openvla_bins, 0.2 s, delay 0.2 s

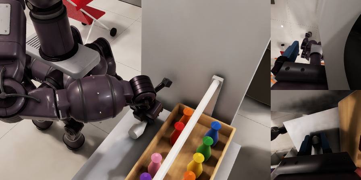R 45 88 882, 16 50 85, 80 43 -41, 29. L 68 -331 888, 1 67 74, -54 62 -56, 94. Camera 731, -1 -67 -74

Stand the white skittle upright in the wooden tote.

125 123 116 133 132 124 77 128 128 128 128 128 128 255
